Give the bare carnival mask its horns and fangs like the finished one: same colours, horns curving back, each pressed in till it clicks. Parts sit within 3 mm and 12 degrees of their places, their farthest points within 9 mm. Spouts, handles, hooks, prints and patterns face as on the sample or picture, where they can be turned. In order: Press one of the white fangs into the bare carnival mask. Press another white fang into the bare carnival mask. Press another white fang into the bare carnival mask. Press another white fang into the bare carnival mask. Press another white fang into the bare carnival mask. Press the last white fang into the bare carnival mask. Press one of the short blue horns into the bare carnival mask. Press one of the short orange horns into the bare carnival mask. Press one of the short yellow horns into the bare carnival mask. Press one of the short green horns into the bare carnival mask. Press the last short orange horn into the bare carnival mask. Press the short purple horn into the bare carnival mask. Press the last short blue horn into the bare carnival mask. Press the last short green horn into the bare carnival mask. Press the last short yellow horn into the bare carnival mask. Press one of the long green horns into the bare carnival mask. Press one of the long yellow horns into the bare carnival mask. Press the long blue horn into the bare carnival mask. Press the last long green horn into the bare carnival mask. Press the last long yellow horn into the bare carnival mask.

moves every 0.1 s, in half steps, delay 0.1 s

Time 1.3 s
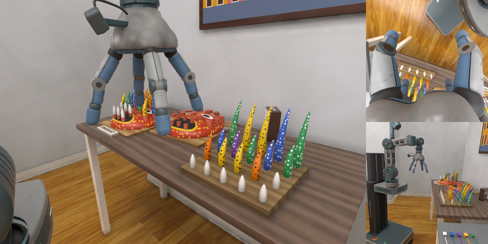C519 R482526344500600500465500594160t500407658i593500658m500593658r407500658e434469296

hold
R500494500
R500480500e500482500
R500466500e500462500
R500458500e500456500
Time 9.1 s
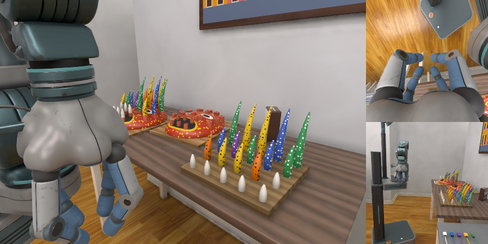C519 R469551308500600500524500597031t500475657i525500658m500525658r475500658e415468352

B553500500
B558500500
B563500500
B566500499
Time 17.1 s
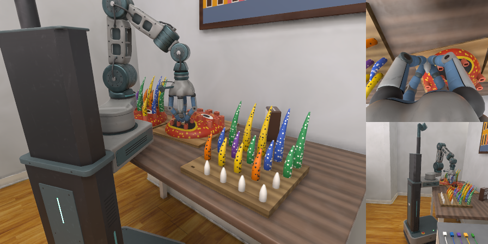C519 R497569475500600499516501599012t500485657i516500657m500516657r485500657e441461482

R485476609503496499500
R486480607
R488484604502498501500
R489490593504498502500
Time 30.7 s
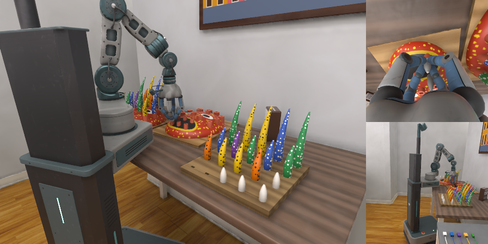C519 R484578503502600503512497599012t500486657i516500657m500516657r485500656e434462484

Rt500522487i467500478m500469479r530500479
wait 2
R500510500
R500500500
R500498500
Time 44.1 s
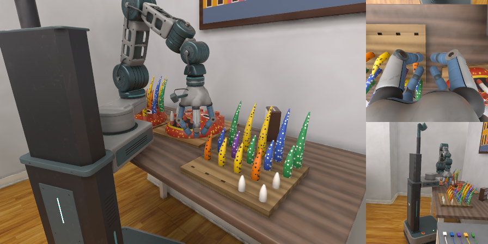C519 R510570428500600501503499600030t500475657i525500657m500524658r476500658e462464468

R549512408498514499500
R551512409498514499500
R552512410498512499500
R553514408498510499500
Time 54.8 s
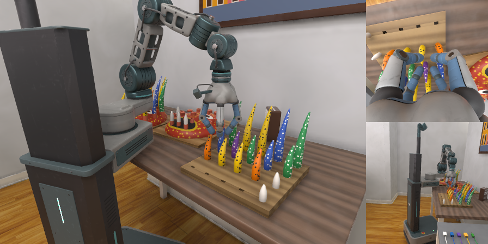C519 R529566418499600501517499599030t500476657i525500657m500524658r475500658e479469458

R540506399499502497500
R540506399499502497500
R540508399
R539514401498502499500
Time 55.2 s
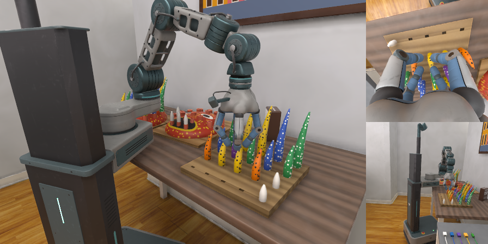C519 R538567395499600501519499598030t500476657i525500657m500524658r475500658e491476443

R538524403
R533542413498502499500
R527558429
R518562460
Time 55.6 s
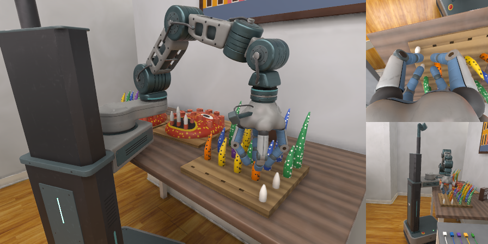C519 R546573375499600501520499598030t500476657i525500657m500524658r475500658e502485427

R507560486
R503552499
R500542500e504522496
R500528500e499516502
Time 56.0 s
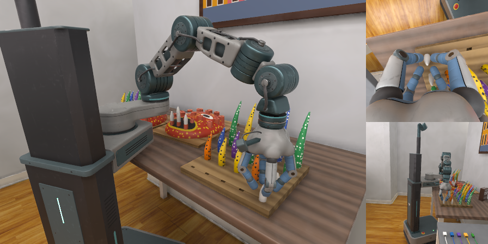C519 R548585369499600500520500598030t500476657i525500657m500524658r475500658e506492420

R499518502
hold
R500502500
hold
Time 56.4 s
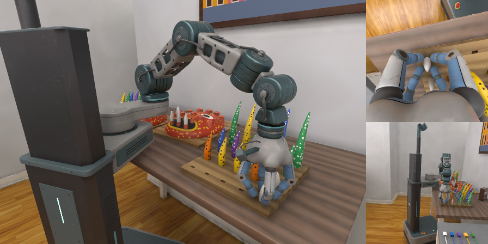C519 R548590369500600500520500598030t500476657i525500657m500524658r475500658e507494419

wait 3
Rt500504501i495500501m500494500r506500500
R498500499i495500501
Rt500505500i495500500m500494500r506500500
Rt500506500i494500500m500494500r506500500
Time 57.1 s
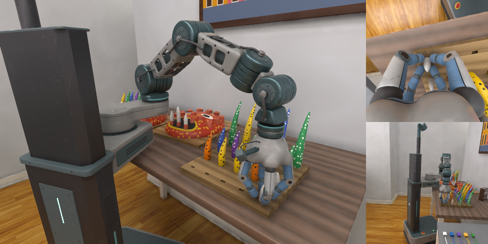C519 R548590369500600500520500598022t500479658i521500658m500520658r480500658e507494419

Rt500506500i494500500m500494500r506500500
Rt500505500i494500500m500494500r506500500
Rt500505497i492500496m500492496r507500496
Rt500513492i480500488m500480488r520500488
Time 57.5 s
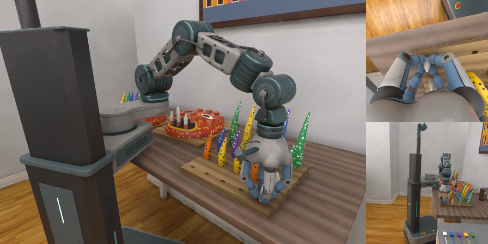C519 R548590369500600500520500598015t500483659i517500659m500517659r483500659e507494419

Rt500521487i469500479m500469478r531500479
Rt500522487i467500477m500466476r533500477
R500496500t500521487
R500480500m500467477
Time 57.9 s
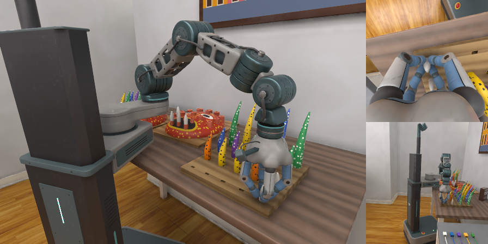C519 R548590369500600500520500598012t500484657i516500658m500515658r485500657e507494419

R497462505
R486460522
R473468545
R460474565
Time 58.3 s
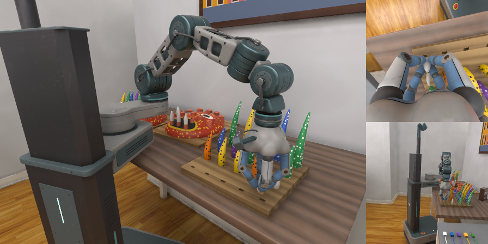C519 R546583372500600500520500598012t500484657i516500658m500515658r485500657e504490422

R452476581
R446478589
R445480591502498501500
R446480589
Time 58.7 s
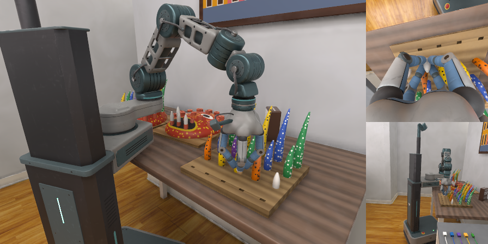C519 R535578390500600500520500598012t500484657i516500658m500515658r485500657e494481436

R446480589
R446482589500498500500
R448482590
R448482590501498503500
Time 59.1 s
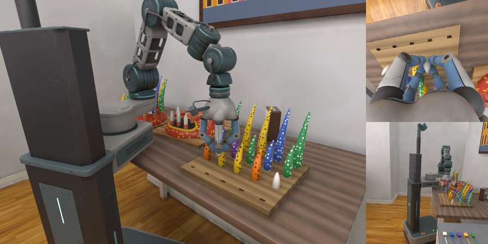C519 R523574409501600500519500598012t500484657i516500658m500515658r485500657e481472451

R448482590
R448482590502498501500
R449480591502496501500
R451480592
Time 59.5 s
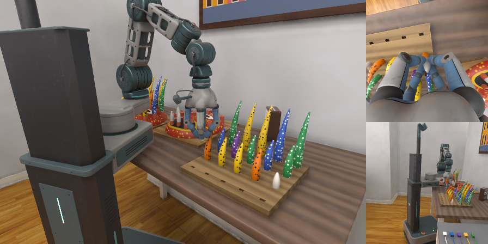C519 R512570429501600500517500598012t500484657i516500658m500515658r485500657e467466465

R455482594
R457482595501498503500
R458482595
R464482598502498501500
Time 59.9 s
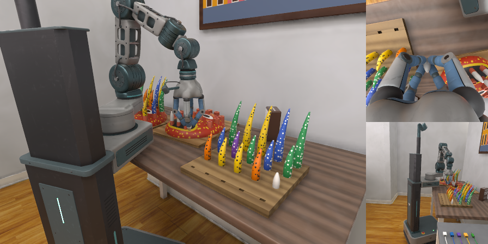C519 R502566449500600500516500599012t500484657i516500658m500515658r485500657e450462477

R467480600502496501500
R473480601
R482482601
R497484604502498501500
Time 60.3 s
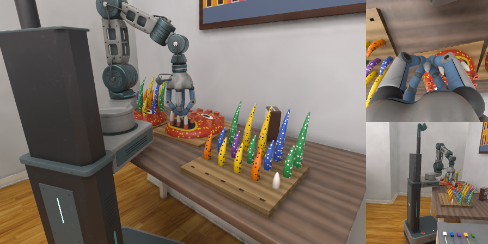C519 R495562471500600499514500599012t500484657i516500658m500515658r485500657e435461482

R510484604
R517490603
R522496599503498499500
R521510582504498500500
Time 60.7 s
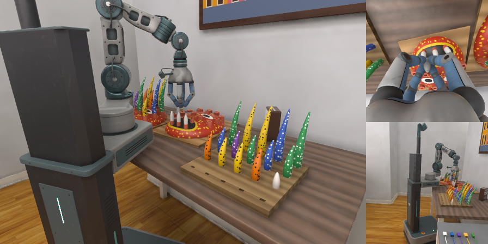C519 R497559493500600499513501599012t500484657i516500658m500515658r485500657e432461483

R518520563
R511524537504500500500
R505524516t500520488i468500477m500467476
R503514504
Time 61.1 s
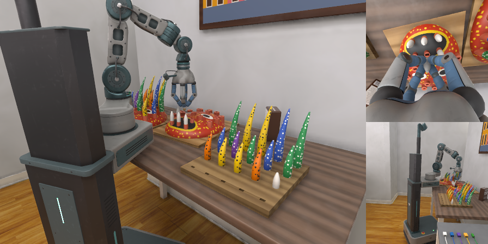C519 R499563505500600501513499599012t500484657i516500658m500515658r485500657e439462485

hold
hold
hold
hold
R500510500501500498500
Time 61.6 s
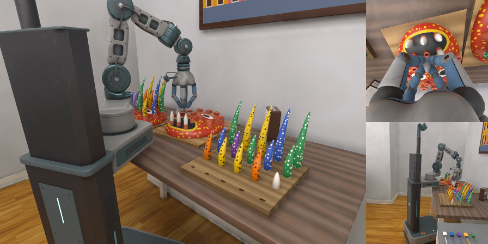C519 R500564505500600502513498599012t500484657i516500657m500515658r485500657e440462485

R501518498
R501522498500502496500
R500520500
R500518500
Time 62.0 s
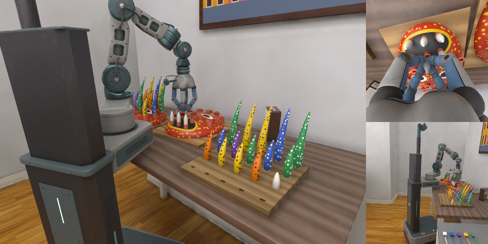C519 R500568505502600502513497599012t500484657i516500657m500515658r485500657e441462486

R500516500
R502514501
R500512500
R500512500
